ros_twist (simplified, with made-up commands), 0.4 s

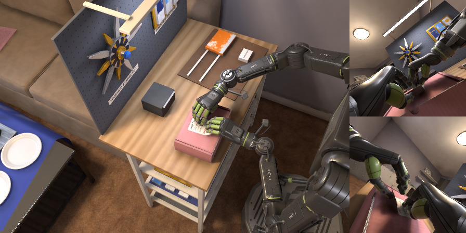R 537 55 85, 11 67 -73, 12 72 68, 0, tips 12 48 122, 21 50 126, 3 52 127, -12 50 121, -28 53 109. L 484 58 103, 81 1 -59, -58 -7 -81, 16, tips 16 -32 124, 21 -62 125, 4 -63 126, -13 -62 121, -28 -65 109. Base. Camera 212 681 1222, 32 -44 -84, -86 -51 -6

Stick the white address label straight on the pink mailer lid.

right_twist: {linear: {x: 0.000, y: 0.000, z: 0.000}, angular: {x: 0.00, y: 0.00, z: 0.00}}
right_gripper: {position: 0.000}
right_thumb: {thumb_x: -0.002, thumb_y: -0.006, thumb_z: 0.002}
right_index: {index_x: 0.001, index_y: 0.001, index_z: 0.002}
right_middle: {middle_x: 0.001, middle_y: -0.001, middle_z: 0.000}
right_ring: {ring_x: 0.000, ring_y: 0.000, ring_z: 0.000}
right_little: {little_x: 0.000, little_y: 0.000, little_z: 0.000}
left_twist: {linear: {x: 0.000, y: 0.000, z: 0.000}, angular: {x: 0.00, y: 0.00, z: 0.00}}
left_gripper: {position: 0.015}
left_thumb: {thumb_x: -0.002, thumb_y: 0.001, thumb_z: 0.003}
left_index: {index_x: 0.000, index_y: 0.000, index_z: 0.000}
left_middle: {middle_x: 0.000, middle_y: 0.000, middle_z: 0.000}
left_ring: {ring_x: 0.000, ring_y: 0.000, ring_z: 0.000}
left_little: {little_x: 0.000, little_y: 0.000, little_z: 0.000}
cmd_vel: {linear: {x: 0.000, y: 0.000}, angular: {z: 0.000}}
